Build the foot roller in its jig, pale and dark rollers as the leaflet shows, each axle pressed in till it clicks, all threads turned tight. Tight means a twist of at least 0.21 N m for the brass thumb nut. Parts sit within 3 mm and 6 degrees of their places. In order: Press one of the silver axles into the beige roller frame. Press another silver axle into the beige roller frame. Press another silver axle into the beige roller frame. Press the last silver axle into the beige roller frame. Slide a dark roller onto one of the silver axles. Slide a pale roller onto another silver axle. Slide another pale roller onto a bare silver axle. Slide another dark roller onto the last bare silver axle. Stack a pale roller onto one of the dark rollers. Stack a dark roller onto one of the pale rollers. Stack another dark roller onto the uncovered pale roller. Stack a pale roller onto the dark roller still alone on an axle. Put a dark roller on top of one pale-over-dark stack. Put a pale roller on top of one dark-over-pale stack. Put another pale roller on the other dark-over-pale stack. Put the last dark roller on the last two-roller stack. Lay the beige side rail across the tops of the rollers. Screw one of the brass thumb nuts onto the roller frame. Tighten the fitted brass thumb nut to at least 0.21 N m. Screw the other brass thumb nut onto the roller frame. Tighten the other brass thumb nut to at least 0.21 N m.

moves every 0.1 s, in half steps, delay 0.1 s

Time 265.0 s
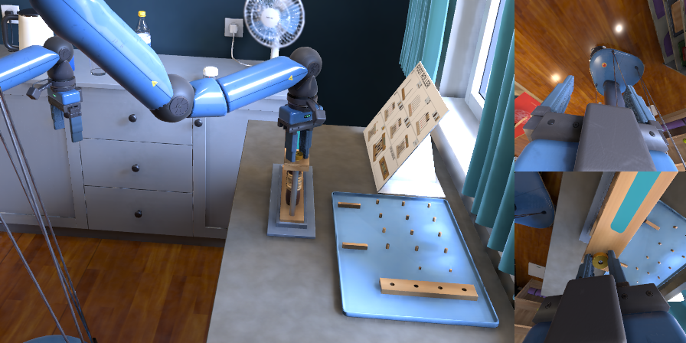C528 R531657571500600500589500546029e461607534 L379672623500600500566500425094e319622570

R500500500500610500500
R500500500500610500500
R500500500500608500500
R500500500500608500500
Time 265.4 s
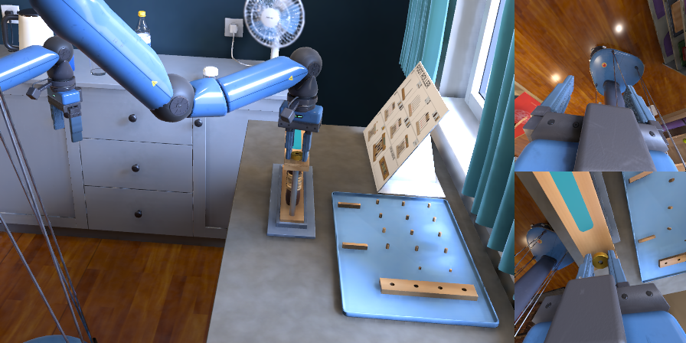C528 R531657571500600500594500465029e461607534 L379672623500600500566500425094e319622570

R500500500500610500500
R500500500500610500500
R500500500500610500500
R500500500498610499500
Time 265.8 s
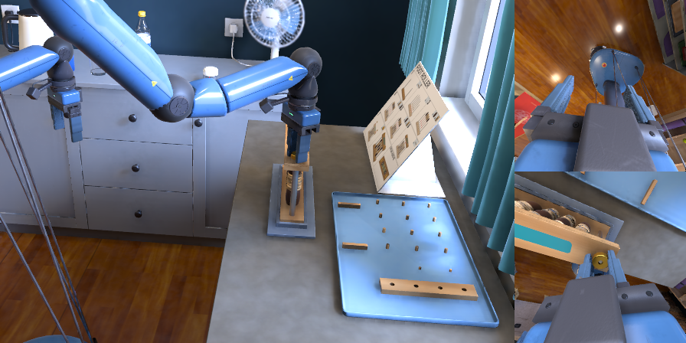C528 R531658571500600500537500407029e461607534 L379672623500600500566500425094e319622570

R500500500498610499500
R500500500500610500500
R500500500500608500500
R500500500500608500500
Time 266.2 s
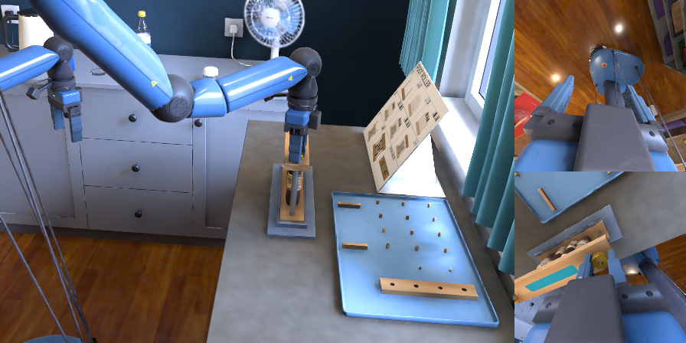C528 R531658571500600500456500410029e461608534 L379672623500600500566500425094e319622570

R500500500500610500500
R500500500500610500500
R500500500500610500500
R500500500500610500500
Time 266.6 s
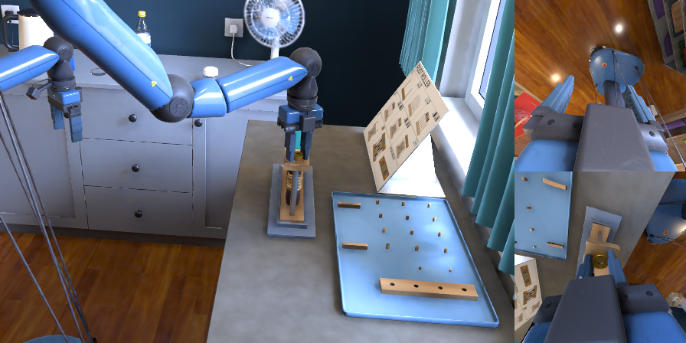C528 R531658571500600500404500472029e461608534 L379672623500600500566500425094e319622570

R500500500500602500500
R500500500500564500500
hold
hold
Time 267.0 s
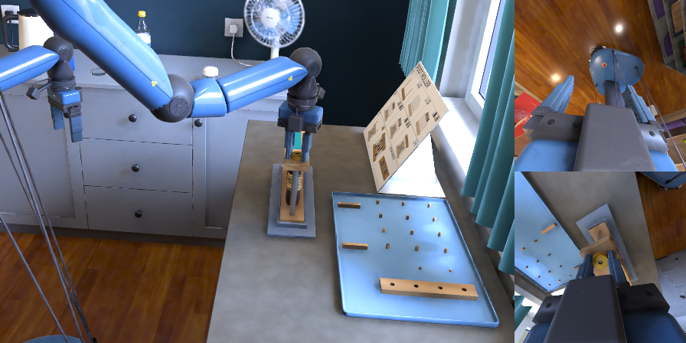C528 R531658571500600500408500539029e461607534 L379672623500600500566500425094e319622570

hold
R498500499500532500500
R498500499500558500500
R500500500500542500500
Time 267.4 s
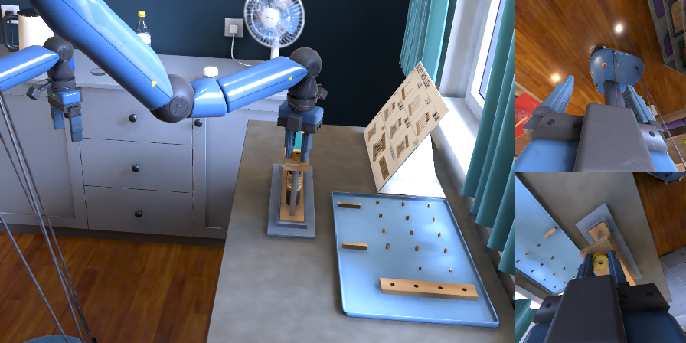C528 R531658571500600500413500549029e461608534 L379672623500600500566500425094e319622570

hold
R500498500500502500504
hold
hold
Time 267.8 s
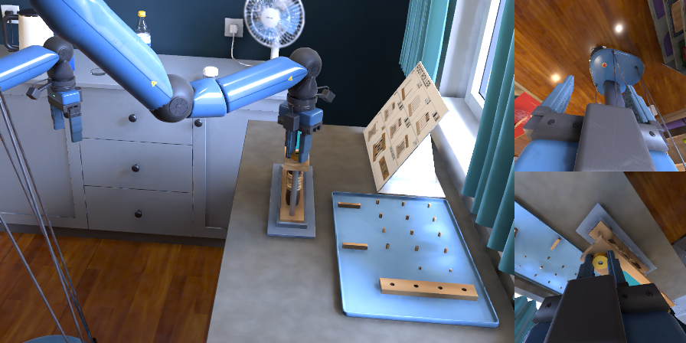C528 R531658571500600500423500564027e461608534 L379672623500600500566500425094e319622570

hold
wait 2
R500498500500522500500
R500498500500542500500
R500498500500532500500
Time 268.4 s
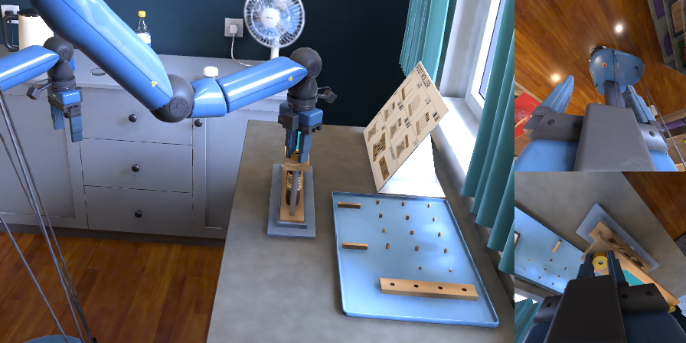C528 R531658571500600500430500571027e461608534 L379672623500600500566500425094e319622570

hold
hold
R498500499500504500500
hold
R498500499500502500513
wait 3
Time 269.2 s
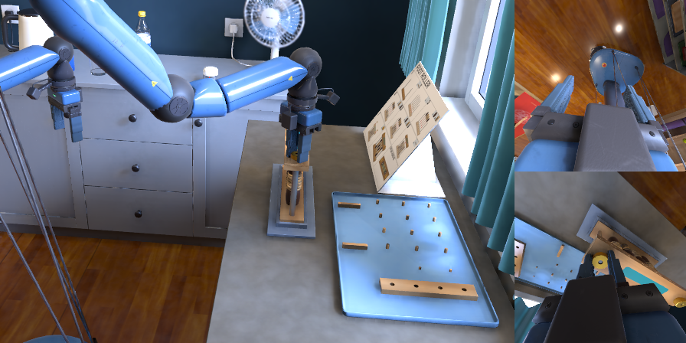C528 R531658571500600500437500577028e461608534 L379672623500600500566500425094e319622570

hold
R500498500
hold
hold
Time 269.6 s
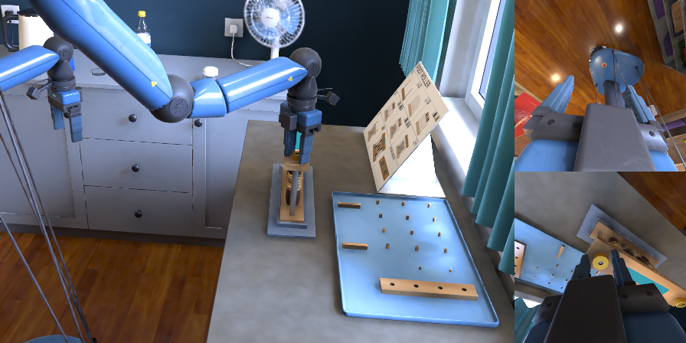C528 R531658571500600500437500578041e461608534 L379672623500600500566500425094e319622570

hold
R500480500
R498462499
R489464491503500495500
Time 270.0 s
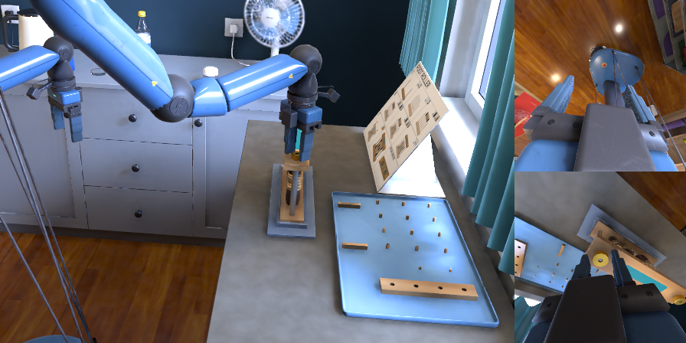C528 R531655571500600500437500578041e461607534 L379672623500600500566500425094e319622570

R478474483506500490500
R461480471508502482500
R448480461512502475500
R441478454515502470500
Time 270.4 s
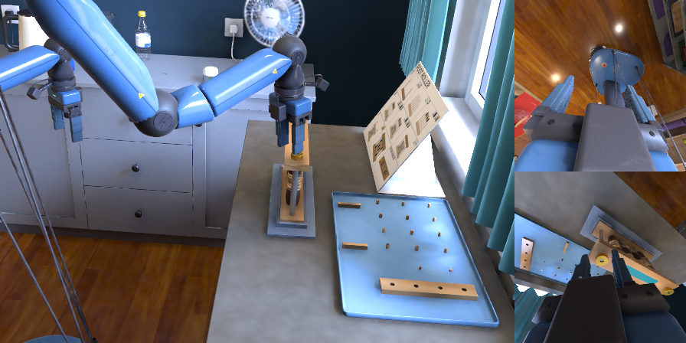C528 R525649567511599505438503578041e453614530 L379672623500600500566500425094e319622570

R438476451516504468500
R438478451517504471500
R444480456516504472500
R457484466511504476500
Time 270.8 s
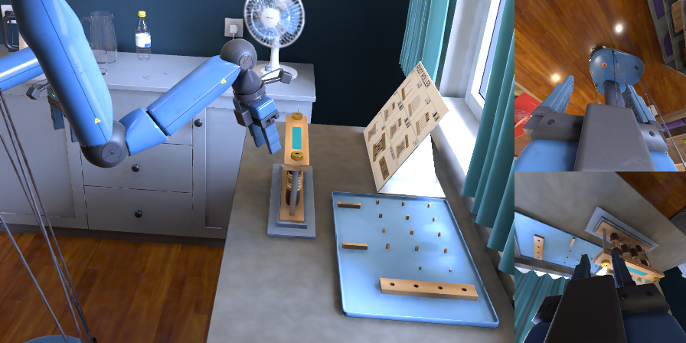C528 R511644556534593517441507581041e431626517 L379672623500600500566500425094e319622570

R472488477506502485500
R485494489504500493500
hold
hold
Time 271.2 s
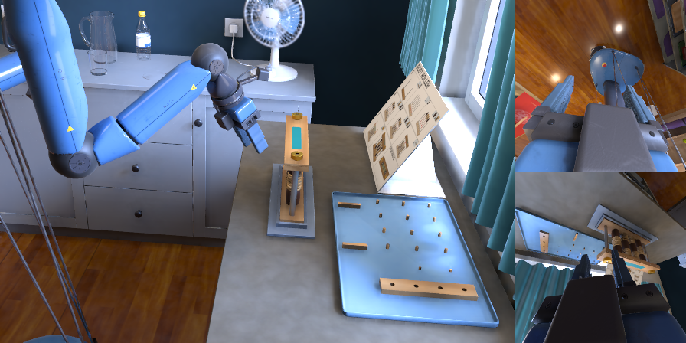C528 R506641552544588521443509582041e417629510 L378672623500600500566500425094e319622570

hold
hold
hold
R498500499
R498500499
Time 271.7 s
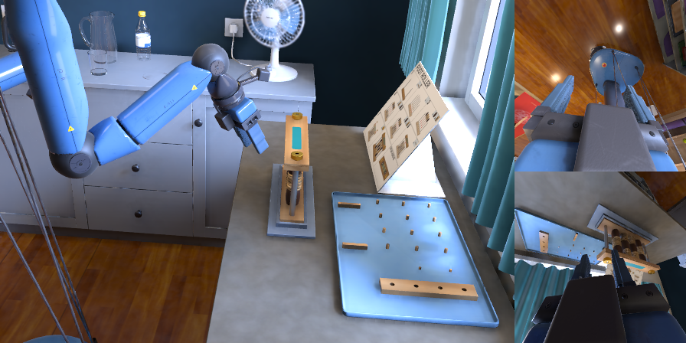C528 R506642552543588520443509582041e417629510 L379672623500600500566500425094e319622570

hold
hold
hold
hold
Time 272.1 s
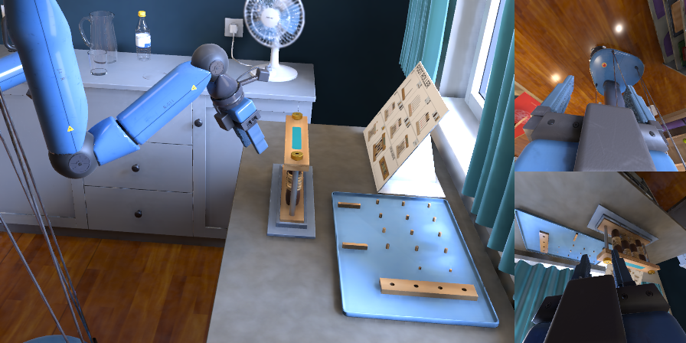C528 R506642552543588520443509582041e417629510 L379672623500600500566500425094e319622570

hold
hold
hold
hold
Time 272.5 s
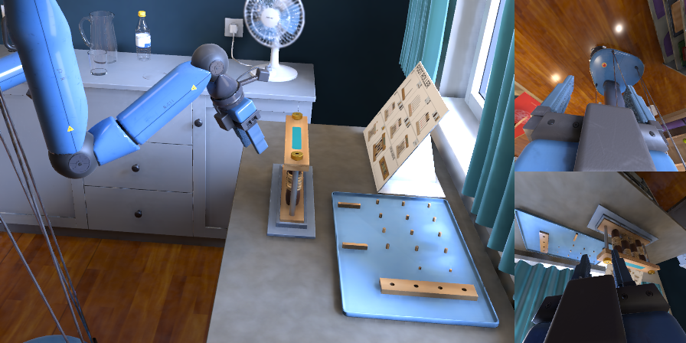C528 R506642552543588520443509582041e417629510 L379672623500600500566500425094e319622570

done
